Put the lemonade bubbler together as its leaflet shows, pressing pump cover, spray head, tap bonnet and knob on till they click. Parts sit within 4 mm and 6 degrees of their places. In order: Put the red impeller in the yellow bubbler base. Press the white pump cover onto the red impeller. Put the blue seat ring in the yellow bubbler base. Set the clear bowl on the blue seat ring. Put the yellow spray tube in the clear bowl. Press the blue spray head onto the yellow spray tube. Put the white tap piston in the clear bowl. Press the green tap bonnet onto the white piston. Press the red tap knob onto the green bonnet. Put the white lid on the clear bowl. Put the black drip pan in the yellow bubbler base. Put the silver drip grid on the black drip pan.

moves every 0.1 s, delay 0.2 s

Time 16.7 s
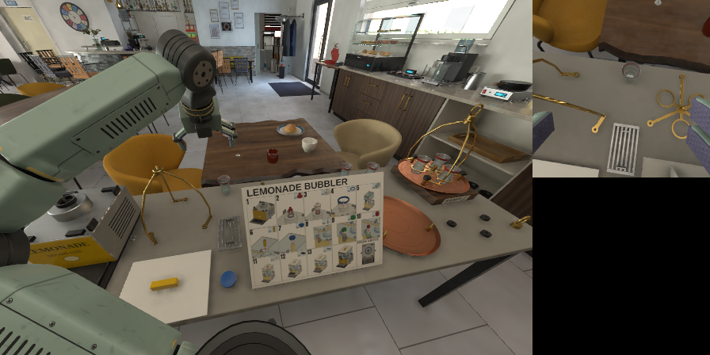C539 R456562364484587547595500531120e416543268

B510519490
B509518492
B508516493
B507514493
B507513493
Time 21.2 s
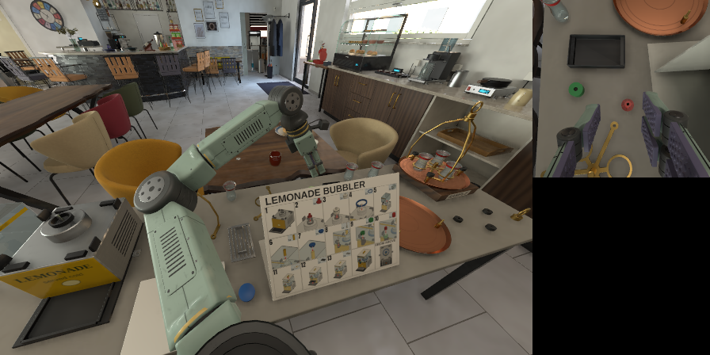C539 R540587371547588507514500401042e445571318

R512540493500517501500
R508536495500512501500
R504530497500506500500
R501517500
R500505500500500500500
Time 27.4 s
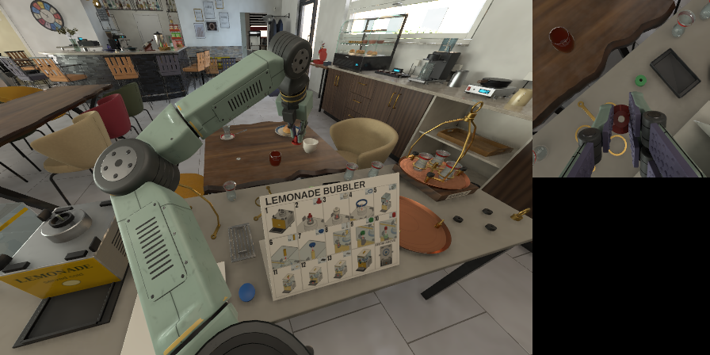C539 R524562383522588542588500452015e444547310

B497512500
B496515500
B496517500
B495519500
B495522500
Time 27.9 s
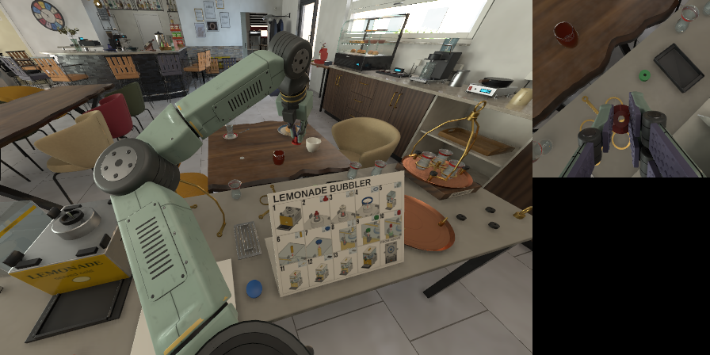C539 R524562383522588542588500452015e445547310

B494525500
B493528500
B493529499
B492531499
B492533500
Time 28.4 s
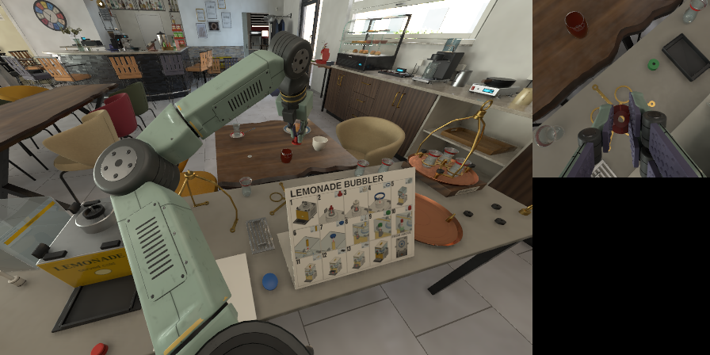C539 R524562383522588542588500452015e445547310

B491535500
B491537500
B490540500
B490540500
B490542500
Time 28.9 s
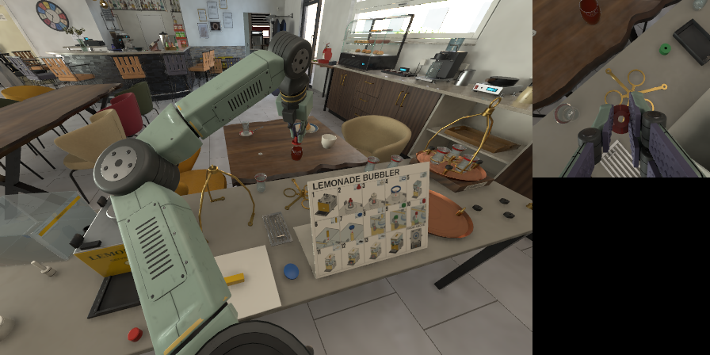C539 R524562383522588542588500452015e446547311

B490543499
B489545499
B489545500
B489546500
B489547500
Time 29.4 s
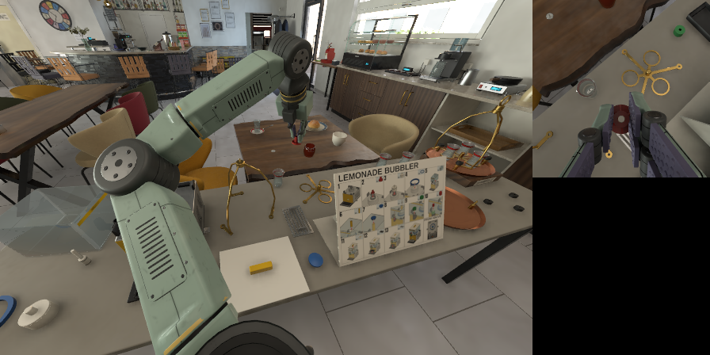C539 R524562383522588542588500452015e446547311

B488548500
B488548500
B488548499
B488547499
B488548500
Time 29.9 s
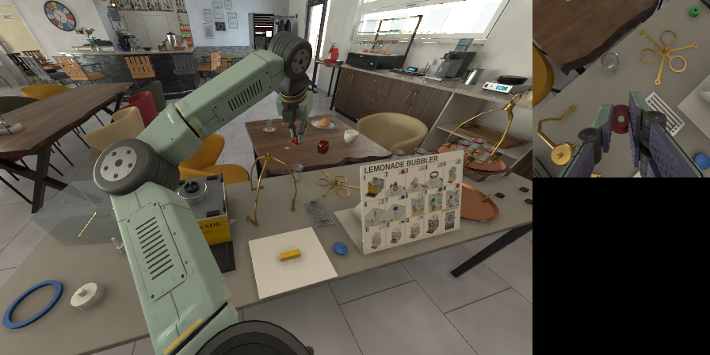C539 R524561383523588542588500452015e446547311

B488548500
B489548500
B489548499
B489546500
B489544500
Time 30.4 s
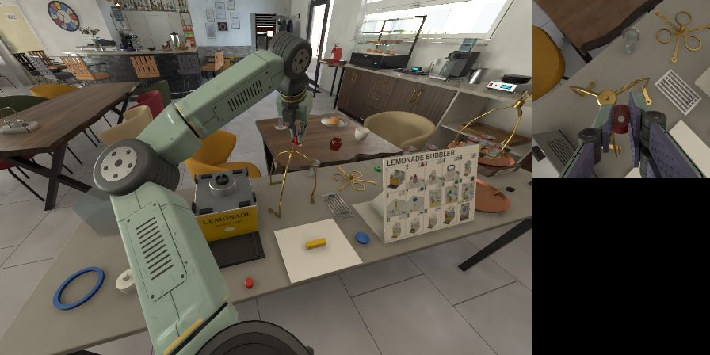C539 R524562383522588542588500452015e446547311

B489543500
B489543499
B490542500
B490540500
B491538500
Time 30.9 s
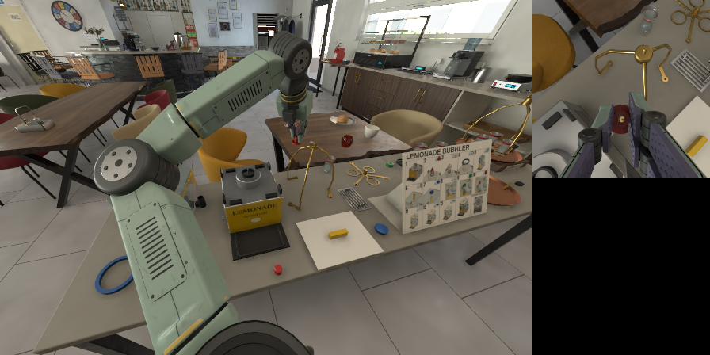C539 R524562383522588542588500452015e446547311

B491536499
B492534500
B492532500
B493531500
B493529500
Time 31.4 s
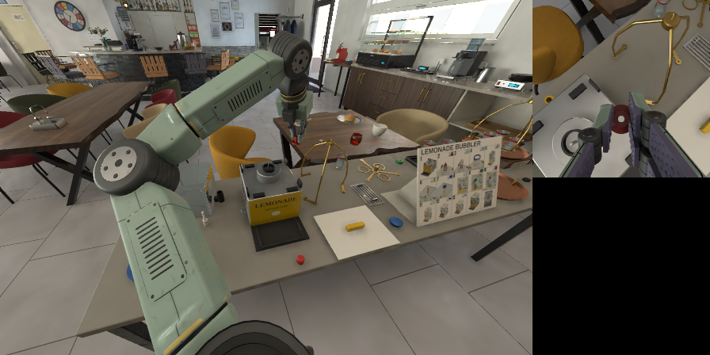C539 R524562383522588542588500452015e445547311

B494526500
B494523500
B495521499
B495519500
B496516500
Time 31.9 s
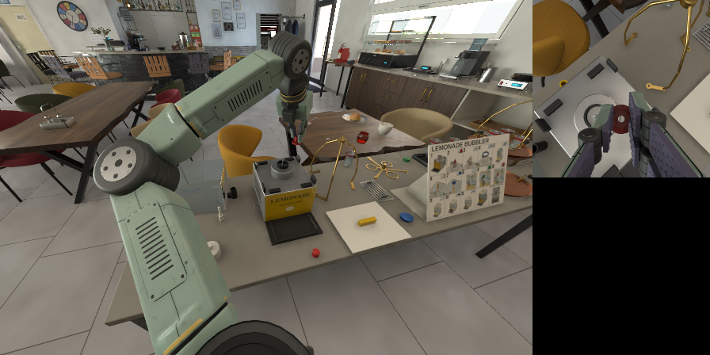C539 R524562383522588542588500452015e445547310

B497513500
B497510500
B498508500
B499505500
hold
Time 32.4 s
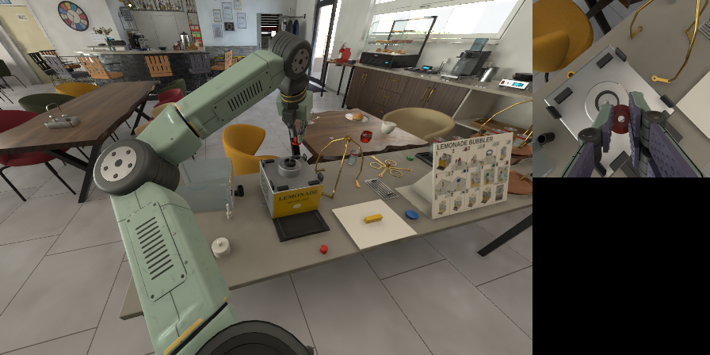C539 R524562383522588542588500452015e444547310

hold
hold
hold
hold
R499507502500495500500
R498514503500490500500
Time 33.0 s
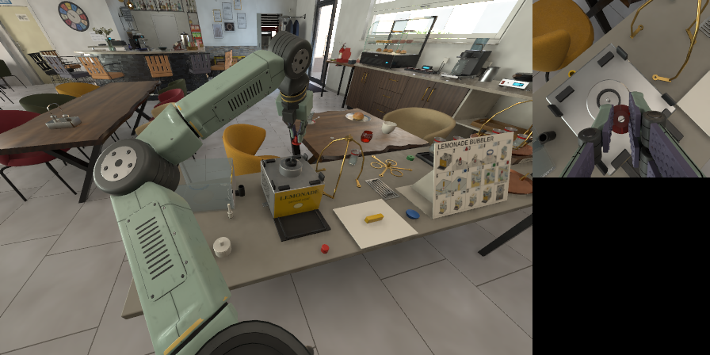C539 R524562383522588542588500452015e444547310

R497521504500486500500
R496524504500484500500
R496524504500484500500
R497520503500487500500
R499517501500492500500
